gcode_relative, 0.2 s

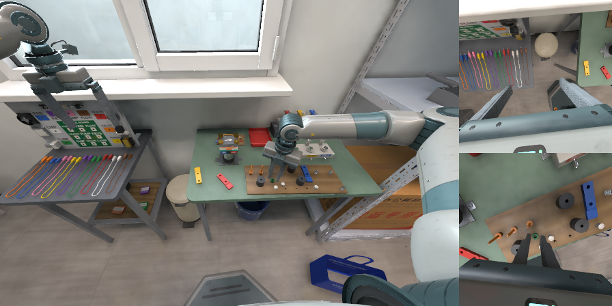R 508 -250 43, -1 0 -100, -59 -81 0, 25. L 626 395 293, 0 0 -100, 0 -100 0, 128. Base. Camera 136 -9 587, 70 -9 -71, -12 -99 0

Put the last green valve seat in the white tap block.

T1 G91 G1 X-0.1 Y0.2 Z-7.9
